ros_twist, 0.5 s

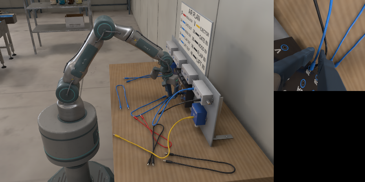R 627 74 874, 20 1 -98, -74 66 -14, 16. Base. Camera 414 -1222 1663, 0 87 -50, 100 -1 -1

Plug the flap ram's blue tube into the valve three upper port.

twist: {linear: {x: 0.011, y: 0.010, z: -0.002}, angular: {x: 0.06, y: -0.01, z: -0.01}}
gripper: {position: 0.016}
cmd_vel: {linear: {x: 0.000, y: 0.000}, angular: {z: 0.000}}
